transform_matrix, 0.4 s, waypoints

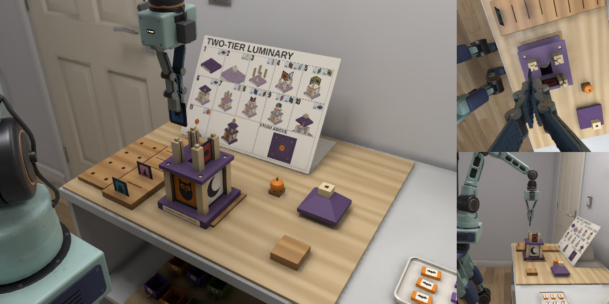R 429 38 1083, 0 1 -100, 100 0 0, 1. Base. Camera -156 -507 1447, 69 50 -53, 57 -82 -3
matrix: -0.003 1.000 0.003 0.429 1.000 0.003 0.009 0.038 0.009 0.003 -1.000 1.083; gripper: 0.001
base: 0.000 0.000 0.000

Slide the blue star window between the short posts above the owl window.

matrix: -0.011 1.000 -0.001 0.430 1.000 0.011 -0.002 0.024 -0.002 -0.001 -1.000 1.068; gripper: 0.000
